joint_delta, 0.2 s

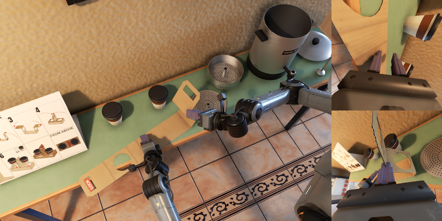R joints 51 15 -61 111 -26 -87 -59, 567 44 169, 87 11 -48, -18 -83 -52, 1. L joints 38 45 -43 92 -34 -22 -26, 670 214 29, 72 -39 -57, 50 -27 82, 30. Torso joints 375. Base. Camera 290 495 1177, 31 -35 -88, -76 -65 -1

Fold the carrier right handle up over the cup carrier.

R530427457405487477485499 L498499498500500497500501 B500500500
